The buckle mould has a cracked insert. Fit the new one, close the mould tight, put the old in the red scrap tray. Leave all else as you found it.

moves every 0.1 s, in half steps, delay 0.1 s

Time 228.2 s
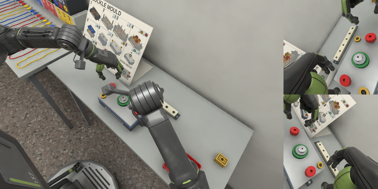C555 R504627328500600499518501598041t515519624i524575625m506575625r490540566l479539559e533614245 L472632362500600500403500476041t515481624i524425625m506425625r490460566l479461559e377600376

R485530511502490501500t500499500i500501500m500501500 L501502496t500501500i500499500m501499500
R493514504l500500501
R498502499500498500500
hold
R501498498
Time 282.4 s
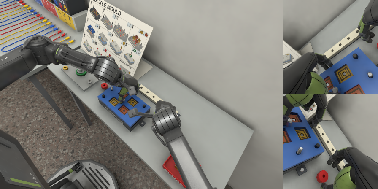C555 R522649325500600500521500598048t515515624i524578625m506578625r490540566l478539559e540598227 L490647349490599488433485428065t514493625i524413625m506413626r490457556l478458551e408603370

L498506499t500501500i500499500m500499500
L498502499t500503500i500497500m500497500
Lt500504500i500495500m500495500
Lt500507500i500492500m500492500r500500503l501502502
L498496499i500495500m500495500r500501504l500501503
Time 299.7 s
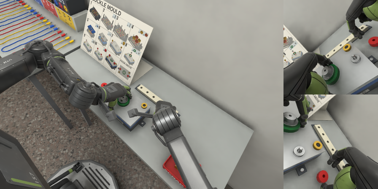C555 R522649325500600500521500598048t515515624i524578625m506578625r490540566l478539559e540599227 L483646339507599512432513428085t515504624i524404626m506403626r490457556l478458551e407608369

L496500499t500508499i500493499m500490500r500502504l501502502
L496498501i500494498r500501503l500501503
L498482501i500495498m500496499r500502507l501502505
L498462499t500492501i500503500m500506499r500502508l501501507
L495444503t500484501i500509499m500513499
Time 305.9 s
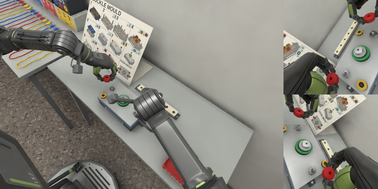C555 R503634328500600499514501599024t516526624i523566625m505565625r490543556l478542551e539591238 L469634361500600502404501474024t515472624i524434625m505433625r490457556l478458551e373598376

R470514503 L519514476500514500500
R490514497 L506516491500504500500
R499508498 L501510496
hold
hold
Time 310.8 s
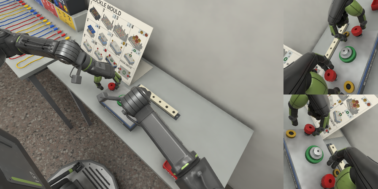C555 R494640331500600500513500599045t513515624i524575625m506575625r490540566l478539559e537594245 L471640353500600500402500479043t515481624i524424625m506422626r490459565l479461560e376602375

R534498439t503504500 L541496548i500501500
R581500473t501501500 L500498581
R577502522m497490498 L453500560e434488499
R535504557m499491498 L434500508t495494500
R465500555t499500500m500498500 L458498446t499498500
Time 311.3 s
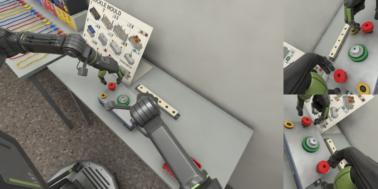C555 R505640331500600500513500599041t516519624i524575625m506574625r490540566l478539559e539594238 L468640363500600500402500479042t515482624i524425626m506425625r490459565l479461560e369600375

R417498524m500501500 L502498414
R425494472 L543500430i501510499
R465494437t511510500m500501500 L561500481t500501500i500507499
R536498441t503504500 L539496547i500501500
R579500473t501501500 L500498581
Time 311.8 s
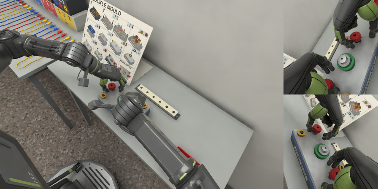C555 R495639325500600501512499599046t516519624i524575625m508585626r490540566l478539559e539594238 L476640356500600500402500479042t517482625i524426625m506425625r490459565l479461560e380602375

R576502520m498490499 L453500560t498499500
R535504557t499499500m499492499 L434500508t496494499
R465500555i499496500m500498500 L458498446t499498500e469494498
R417496524i500499500 L501498416
R425494472m500501500 L543500430i501510499
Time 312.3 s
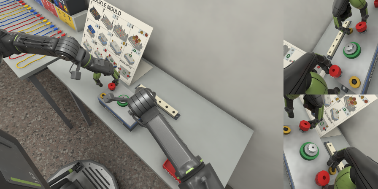C555 R500640333500600499513501599047t507513624i524575626m506574625r490540566l478539559e538594242 L467640359501600501402501478047t515481624i523415626m505422626r490459565l479461560e369601375

R465494437t510510501 L561500479i500507499
R534498441t503504500i500501500 L539496547i500501500
R579500473t501501500 L497498582
R577502520t499500500m498490499 L453498560
R537502557i497491500m499491499 L434500508t496495499
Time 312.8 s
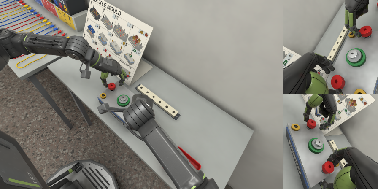C555 R504640327500600500513500599043t516519624i524578626m506576625r490540566l478539559e539594235 L471640364500600500402500479043t515483625i524425625m506425625r490459565l479461560e373601375

R465498555i499496500m500498500e486498571 L459498444
R417496524e485496564 L502498414
R425496472m500502500e498498514 L543500430i501510499
R463496437t511510500 L561500479t501500500i500507499e574502503
R534496441m500501500 L539496547i500501500
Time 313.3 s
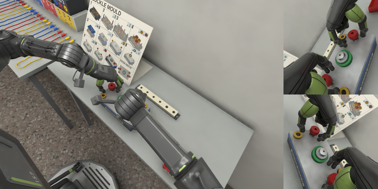C555 R493640327500600500513500599042t515518624i523575626m506575625r490540566l478539559e538594242 L474640353500600500402500479041t515481624i523426625m506424625r490459565l479461560e379602375

R576500470t501501500 L502498579
R550504507t499499500m498490498 L477502542
R497506528m499490498 L473504483t494494500
R477504525i499492499m500498500 L480502464t498498500
R487500509i500498499 L492498483
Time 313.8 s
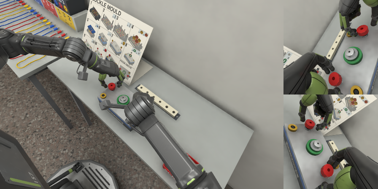C555 R499641329500600500513500599040t515519624i524574626m506573625r490540566l478539559e539594239 L471641359500600500402500479041t515481624i523425625m506425625r490459565l479461560e374602375

hold
Ri500502500m500501500
R495498497 L503498495t500501500
R473496485 L522496479
R460496471 L537494470
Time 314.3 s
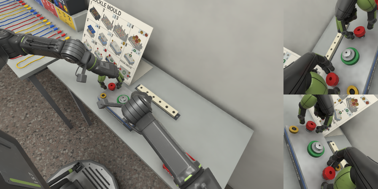C555 R497640328500600500513500599042t515518624i524575625m506575625r490540566l478539559e538594240 L473641357500600500402500479041t515482624i523425625m506425625r490459565l479461560e377602375

R510498470 L520496518
R567500480 L489496567
R571500520m499489498 L450496557
R535502555500502500500i498491499m499491498 L433498510t494493499
R465498555i499496500m500499500 L458500448t499497500e469494498
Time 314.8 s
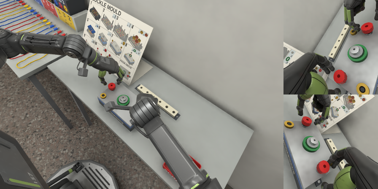C555 R505640330500600500513500599041t515518624i524576625m506574625r490540566l478539559e539594238 L468640363500600500402500479043t515482624i523424625m506425625r490459565l479461560e370602375

R419496525i500499500 L501500416t500499500
R426496473 L542500432i501510499
R467496436t509510500 L560500483m501508499
R534498441t503504500 L541496550i500501500
R581500473t501501500 L498498580500502500500m500501500
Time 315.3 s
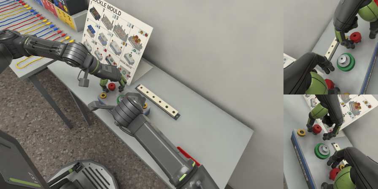C555 R495640325500600501512499599046t516519624i524575625m508584627r490540566l478539559e539595238 L476640356500600500402500479042t517482625i523426625m506425625r490459565l479461560e380602375

R577502522t499500500 L453498560m500499500
R535502557m499491498 L433500510t494494499
R465498555i499496500m500498500e489492567 L458500446t499498500
R419496525i500499500m500501500e485494564 L501498416e526502503
R425496472 L543500430t501500500
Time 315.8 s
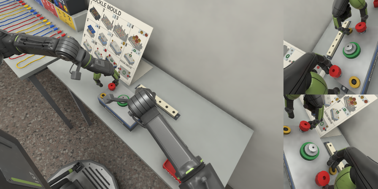C555 R500641334500600500513500599047t506513624i524575625m506574625r490540566l478539559e538594242 L468640358501600501402501479047t514481624i523416626m505421626r490459565l479461560e369602375

R463494437t511510501i500501500m500501500 L561500481i500507500m501508499
R534498441t504504500 L539498547i500501500m501503500
R581500473t501501500 L499498582
R579502522m497490498 L453498560
R541502556t499499500i497492500m498489498 L433498510t494494500
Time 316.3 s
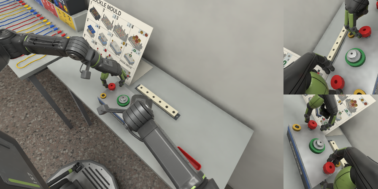C555 R504641327500600500513500599044t516519624i525579625m507577625r490540566l478539559e539594235 L471641364500600500402500480042t516483624i523425625m507425626r490459565l479461560e373602375

R465498555m500497500 L459498444t499498500
R417496524i500499500m500500501 L502498414
R425496472m500502501 L543500430t500501500e569504503
R461494436t513509501m500501500 L561500481t500501500i500506499
R533498443t504504500 L539496549i500501500
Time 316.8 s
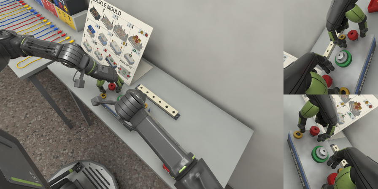C555 R493640329500600500513500599043t514516624i524575625m506575626r490540566l478539559e538594244 L473641353500600500402500480042t515481624i523425625m507424626r490459565l479461560e376602375

R581500475t501501500 L497498582
R579502522t499500500m498491498 L453498560
R548502556m498488498 L436498508t495495499
R470500552m499497500 L461498444t499498500
R420496523m500500501 L502498414
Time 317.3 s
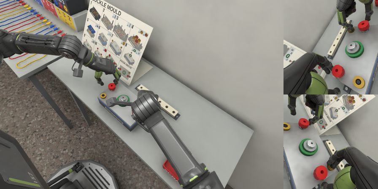C555 R502641333500600500513500599043t511516624i524575625m506574625r490540566l478539559e538594242 L467641361500600501402501479045t514482624i522417626m507425626r490459565l479461560e369602375

R423496472 L543500429t501500500i501509499
R455494435t517506502m500501500 L560500474i501507499e574502503
R531496442t507504500 L537496547i500501500m500502499
R581500475t501501500 L497498582
R583502523m497491498 L455498561
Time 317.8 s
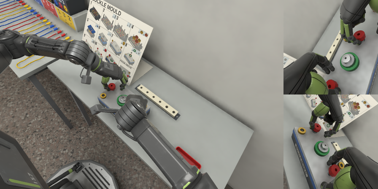C555 R498640325499600501511499599049t517519624i527580626m508584627r490540566l478539559e539594235 L474641361500600500402500480045t520486625i524425625m506425625r490459565l479461560e377602375

R545502557m498488498e494492538 L435498510t494495500
R468498554m500497500 L461498444t498499500
R423496526m500500501 L497496417
R452498487m500502500 L520500445i501508499
R493498463502496501500t517507502 L526502494498500501500i502510499
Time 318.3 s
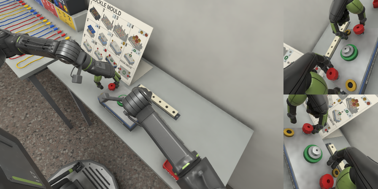C555 R497641333500600500513500599048t505511624i524575625m506575626r490540566l478539559e538593244 L470641355500600500402500479045t514482624i523424625m505420626r490459565l479461560e373602375

R514496469502482501500t515510501 L515500522500472500500t501500500i501502500m502506499
R509498488500468500500t503507500i500495500m500495500 L507500512500446500500t501495500i501504500m500506500e531500502
R504500501500474500500t499506499m500495500 L503502503500432500500i500504500
Rt497505500i500495500m500495500 L502498501500434500500t500496500i500504500m500505500
R501498498t498504500i500495500m500495500 L501498498501460498500t500496500i500504500m500505500
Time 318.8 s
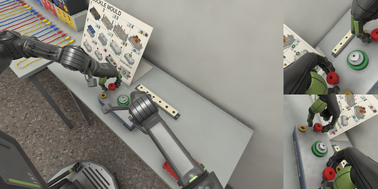C555 R499641329500600500495500600032t516523624i524571625m506571625r490540566l478539559e539593238 L471641358500600500418500443033t515478624i524429625m506429625r490459565l479461560e380603375

Rt499499500i500495500m500495500 L499496498501486498500t500496500i500504500m500505500
Ri500495500m500495500 Lt500496500i500504500m500499500
Rt500501500i500499500m501500500 Lt500496500i500499500m500499500
Rt501517496i499492497m500494497r500500499l501500499 Lt500495500
R499498498500504500500t503531490i498486495m499487494r500500497l501500497 L499498498500504500500t501487496i499508498m500508497r500500499l500500499
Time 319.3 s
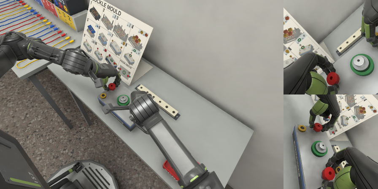C555 R499641329500600500495500600026t515526624i524567626m507567625r490540566l478539559e539593238 L471641358500600500425500433027t515473625i524431625m506430626r490459565l479461560e384604375

R499498498500522500500t504538484i497480493m499482492 L499498498500522500500t502475491i498516496m499515495r500500497l501500497
R498498499500540500500r500500497 L501498498500542500500t502475490m499515494
R500498500500550500500t506536484i497480493m499481492r500500497l501501498 L499498498500552500500t502475491i498515496r500500497l501499497
R501498498500554500500t509537484l501501498 L499498498500552500500t501471489i497517495m500515495r500500497l501500498
R501498498500554500500t512537484i496483494r500500497l500501498 L501498496500552500500t498468487i497519494m500516494l500500498
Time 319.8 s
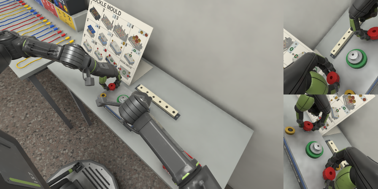C555 R499641329500600500525500597022t509528624i525564625m506566625r490540562l479540555e538594241 L471641359500600500409500458022t520470624i524432625m505434625r490459562l479460556e378603375

R501498498500554500500 L502498494500554500500t496465484i497522492m500517493r500500497l500500498
R501498498498554499500t516537484i495483494r500501497l500500498 L500498494500556500500m501515493l500500498
R503498497498552499500 L500498494500552500500t493466484r500499497l500499498e496490501
R503498495500534500500t517537483r500501498l500501498 L500498492500534500500t492466484l500499498
Lt490466484l500499498
